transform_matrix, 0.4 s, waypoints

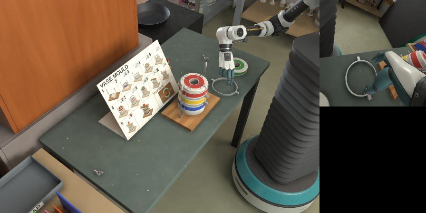R 363 -263 75, 0 0 -100, 31 95 0, 88, tips 15 -5 124, 24 98 125, 7 98 125, -10 40 66, -22 39 60. Base. Camera 1175 745 1148, -27 -64 -72, -92 39 0
matrix: -0.950 0.312 -0.001 0.363 0.312 0.950 0.002 -0.263 0.001 0.002 -1.000 0.075; gripper: 0.088; thumb: 0.015 -0.005 0.124; index: 0.024 0.098 0.125; middle: 0.007 0.098 0.125; ring: -0.010 0.040 0.066; little: -0.022 0.039 0.060
base: 0.000 0.000 0.000

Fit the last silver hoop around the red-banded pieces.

matrix: -0.950 0.312 0.004 0.363 0.312 0.950 -0.008 -0.263 -0.006 -0.006 -1.000 0.032; gripper: 0.087; middle: 0.006 0.098 0.125; little: -0.021 0.039 0.059
